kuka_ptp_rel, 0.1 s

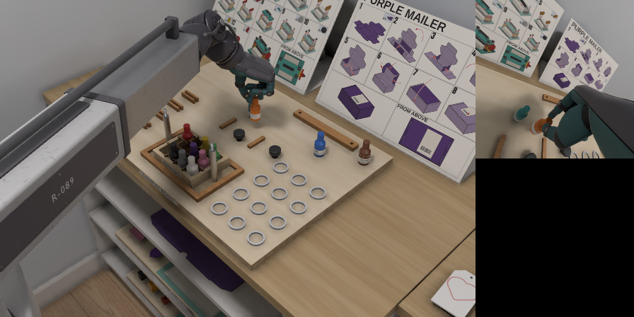R joints -43 84 245 -32 -62 61, 691 492 117, 1 0 -100, 99 -14 1, 0, tips 21 35 122, 22 60 122, 5 29 74, -9 31 82, -18 33 72. Torso joints 696. Base. Camera 232 -449 868, 30 68 -67, 91 -42 -3

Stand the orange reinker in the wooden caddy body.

PTP_REL {A1 -1.19, A2 0.15, A3 -14.8, A4 -0.63, A5 -1.57, A6 1.91}
